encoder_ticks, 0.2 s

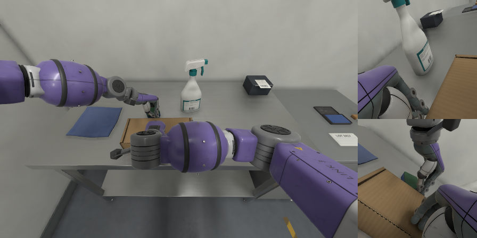R joints 87 10 -88 110 13 -99 90, 458 90 68, 18 1 -98, 98 3 18, 30, tips 15 24 124, 23 70 125, 6 68 125, -10 41 66. L joints -56 144 53 80 130 -21 -18, 598 108 65, -11 -18 -98, -78 63 -3, 0, tips 15 -45 121, 25 -49 125, 5 -48 124, -10 -41 61. Torso joints 417. Base. Head 0 47. Camera 171 0 498, 68 0 -73, 0 -100 0
3035,2161,1043,3305,2193,918,3067,30,15,24,124,23,70,125,6,68,125,-10,41,66,1407,3689,2653,2958,3523,1805,1840,0,15,-45,121,25,-49,125,5,-48,124,-10,-41,61,417,0,0,2048,2049,2582

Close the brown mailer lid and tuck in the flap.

3034,2162,1042,3302,2194,920,3067,31,16,24,124,23,69,125,6,69,125,-10,41,65,1407,3689,2654,2957,3524,1804,1840,0,14,-43,122,25,-48,125,4,-48,125,-10,-41,61,417,0,0,2048,2049,2582
